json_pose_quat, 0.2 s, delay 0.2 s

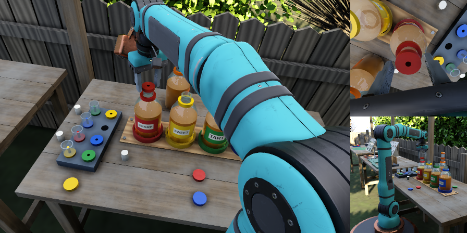R 591 104 236, 0 0 -100, -37 93 0, 56. Camera -23 169 691, 70 -19 -69, -18 -98 9
{"arm": {"position": [0.591, 0.104, 0.236], "rotation": [0.001, -0.188, 0.982, 0.000], "gripper": 0.056}}

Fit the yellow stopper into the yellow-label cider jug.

{"arm": {"position": [0.609, 0.133, 0.261]}}
